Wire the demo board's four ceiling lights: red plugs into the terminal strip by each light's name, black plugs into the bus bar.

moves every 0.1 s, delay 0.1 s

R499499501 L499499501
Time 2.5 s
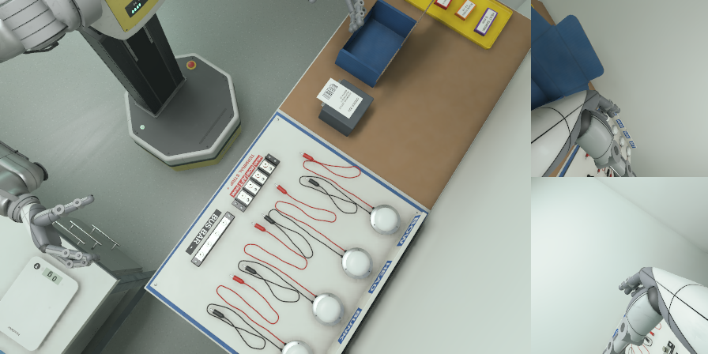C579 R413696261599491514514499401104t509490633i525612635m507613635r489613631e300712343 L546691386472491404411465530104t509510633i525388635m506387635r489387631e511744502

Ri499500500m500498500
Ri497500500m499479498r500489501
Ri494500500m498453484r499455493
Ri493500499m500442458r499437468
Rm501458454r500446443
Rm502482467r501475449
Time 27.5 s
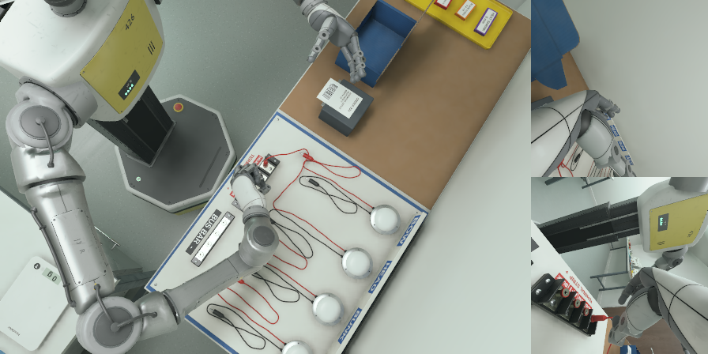C579 R500746299537574555434479572012t516531622i518571624m507547580r489543571e431681216 L545691352487491401408465516104t509510633i525388635m506387635r489387631e492743461

R498494469497510516500
R498497468497510515500
R498498469496509515500
R497500469496509515500
R498500468496510515500
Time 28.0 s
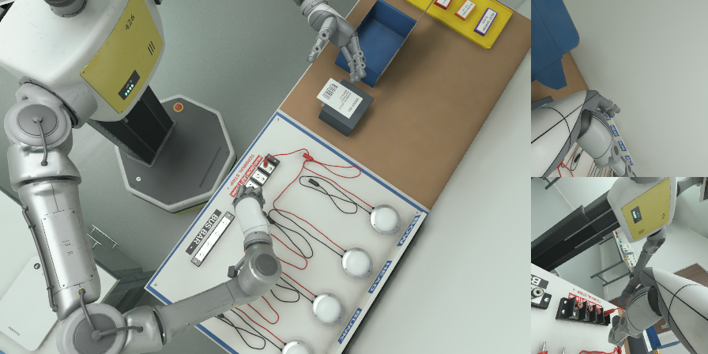C579 R499743281523587544457468584012t516531622i518571624m507547580r489543571e428673214 L545691352487491401408465516104t509510633i525388635m506387635r489387631e492743461

R498499468496510515500e502489501
R498499468496510515500
R499500468496510515500
R498500468496509515500
R498500469496509515500
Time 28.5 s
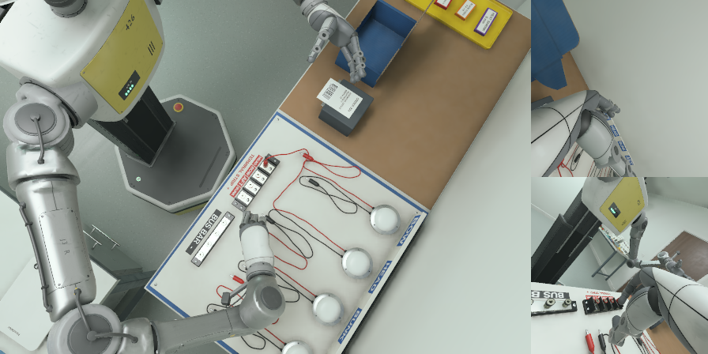C579 R498743263504593536484465592012t516531622i518571624m507547580r489543571e427669214 L545691352487491401408465516104t509510633i525388635m506387635r489387631e493744461

R498500468495510515500
R499503468495510515500
R499506470496510515500
R499512473496510516500
R499518477496509515500
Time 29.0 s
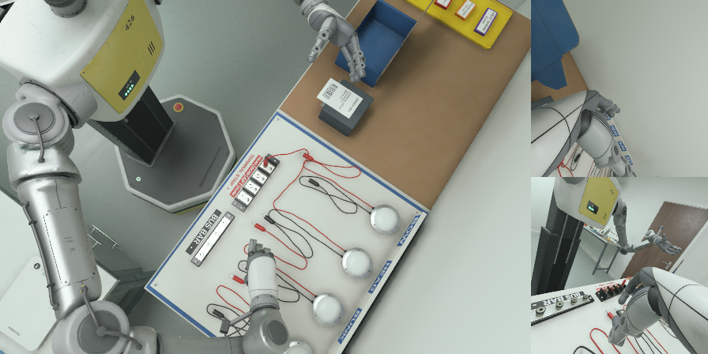C579 R496745245483594530511471595012t516531622i518571624m507547580r489543571e431669215 L545691352487491401408465516104t509510633i525388635m506387635r489387631e493744461

R499522482495509515500
R500523487495510515500
R500522491496510515500
R500520493496509515500
R500517494496509514500
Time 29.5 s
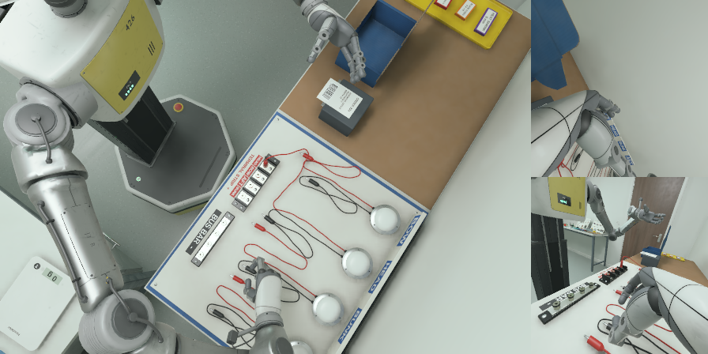C579 R496756235461587529535485592012t516531622i518571624m507547580r489543571e439677219 L545691352487491401408465516104t509510633i525388635m506387635r489387631e493743461

R501513495496509513500
R499510496496506510500
R499508497497504506500
R499504499499502503500
R499501500
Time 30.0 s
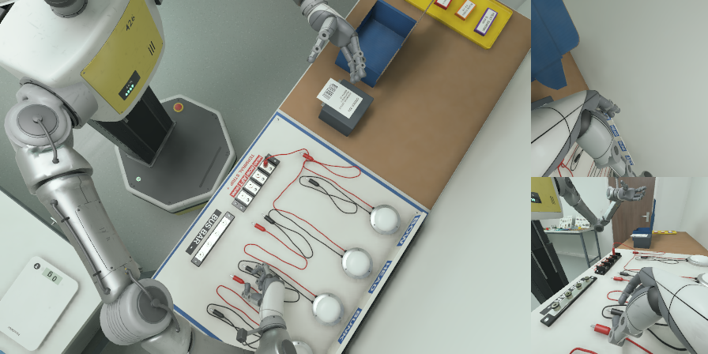C579 R496763232447579531549499587012t516531622i518571624m507547580r489543571e444684223 L545691352487491401408465516104t509510633i525388635m506387635r489387631e492743461

hold
hold
R499505507
R499511512
R500515513e505508505
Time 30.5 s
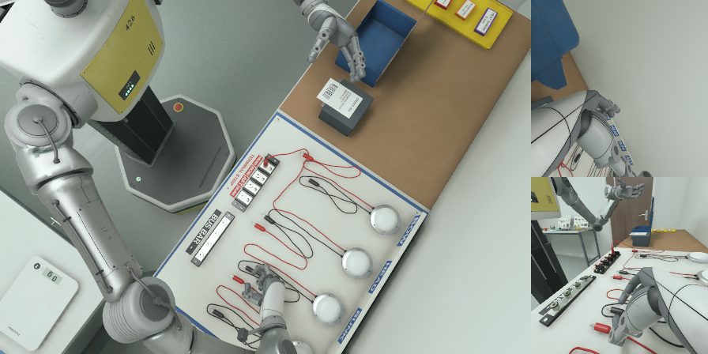C579 R496765233447579531549500587012t516531622i518571624m507547580r489543571e445685223 L545691352487491401408465516104t509510633i525388635m506387635r489387631e492744461

R500516511499501500500e506509505
R500513507e504510505
R498510503e504509505
R498505501500500499500e503507503
hold
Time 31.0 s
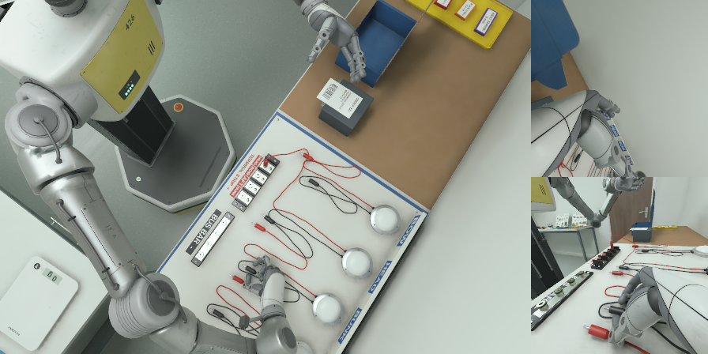C579 R496772237447579531550500587012t516531622i518571623m507547580r489543571e446689225 L545691352487491401408465516104t509510633i525388635m506387635r489387631e492743461

Ri499500500
hold
hold
Rt500501501i499498501
Rt500504501i500496501
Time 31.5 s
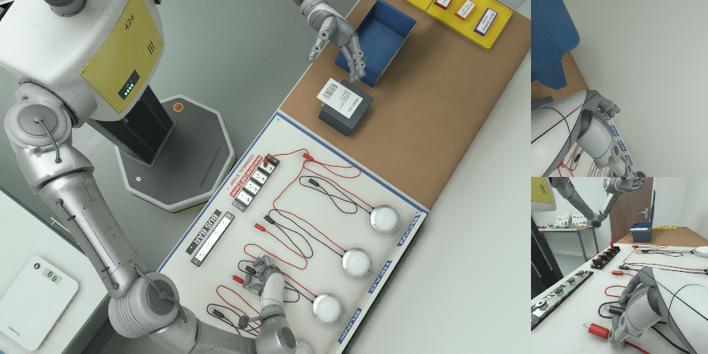C579 R496772237447579531550500587012t517531622i518571623m507547580r489543571e446689225 L545691352487491401408465516104t509510633i525388635m506387635r489387631e492743461

Ri500495500
Rt501505500i501494500
Rt501505500i500500499
Rt501505500
Rt501505500
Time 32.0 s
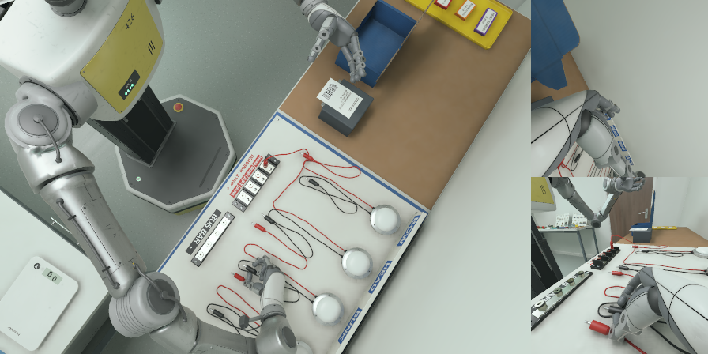C579 R496772237447579531550500587005t517536622i519568624m507547580r489543571e446689225 L545691352487491401408465516104t509510633i525388635m506387635r489387631e492743461

R498502500t501505500
Rt501505500
Rt501505500i500501501
Rt501505500i499501501
Rt500503499i500498500
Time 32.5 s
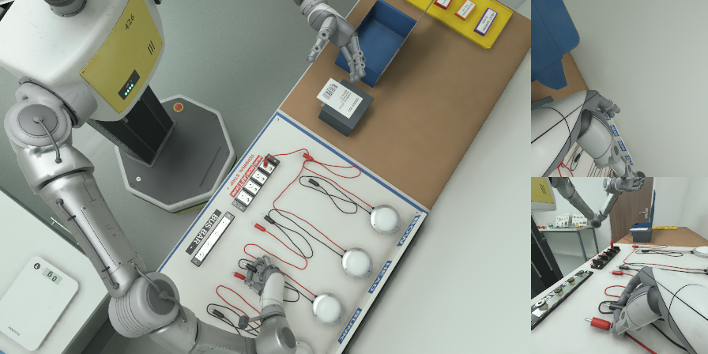C579 R496773237447579531550500587000t518542622i519569623m507547580r489543572e446689225 L545691352487491401408465516104t509510633i525388635m506387635r489387631e492743461

Rt501508496i501492497m500500497r500500497
Rt501513494i502486495
R498501500t501514494i502485495m500500496r500500497
R498498500t501514494m500500497r500500497
R497494499500499500500t501514494m500500497r500500497
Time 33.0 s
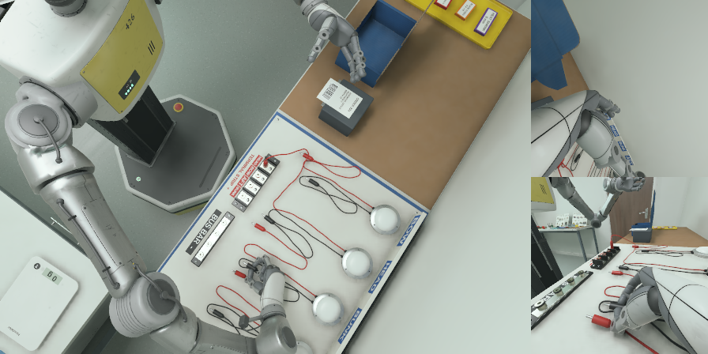C579 R496773237447579531550499587000t519545622i519568623m507547577r489544569e446689225 L545691352487491401408465516104t509510633i525388635m506387635r489387631e492743461

R497487500501497496500t502514493i502486494m500500497r500500497
R496481502501495492500t501511495i501491496m500500497r500500497
R494477504502493490500t501507497i501494498m500500497r500501497
R493478505502493489500t501507497m500500497r500501497
R495486503502495493500t501507497m500500497r500501497
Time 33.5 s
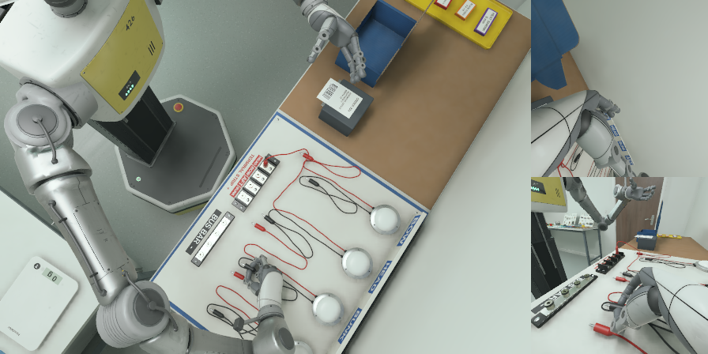C579 R495766238453584529543493590000t519544622i518567623m507547572r489544564e442682221 L545691352487491401408465516104t509510633i525388635m506387635r489387631e492743461

Rt501508497m500500497r500501498
Rt501508497m500501498
Rt501508497r500502499
Rt501508497m500501499
R498498501t501508497
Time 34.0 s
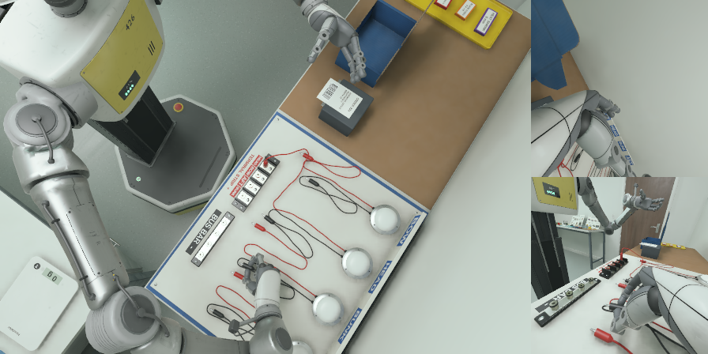C579 R494763238457586528539489592000t518544623i519567623m507548568r489546561e440679220 L545691352487491401408465516104t509510633i525388635m506387635r489387631e492743461

R497495501500498497500
R496491502501495492500
R496488502503492488500
R495485502504490486500
R493483502504490485500
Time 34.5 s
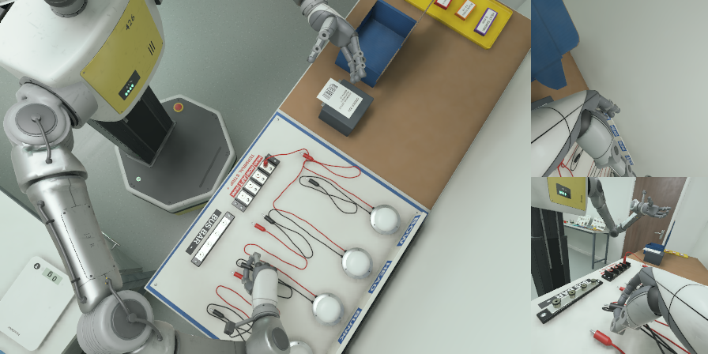C579 R494760239465590527531484594000t518544623i519567623m507549568r489547560e436676218 L545691352487491401408465516104t509510633i525388635m506387635r489387631e492743461

R493481503504490484500t501509496i501493497
R491479505504489484500t501509496
R489479506504489484500t501509496
R486481507504490485500t501510496i501491497
R484483509504490485500t501512495i501490496
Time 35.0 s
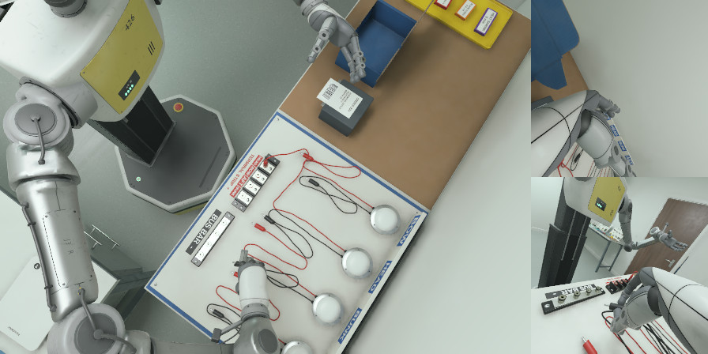C579 R491750241487595528504472596000t519544623i519567623m507549568r489547560e426670214 L545691352487491401408465516104t509510633i525388635m506387635r489387631e492743461

R481488511504489485500t502513494i502488495
R479492512504489485500t501514493i502487494
R478496512504489484500t502516493i503486494e477495496
R478499512504489484500t502516493
R478501513504489485500t502516493
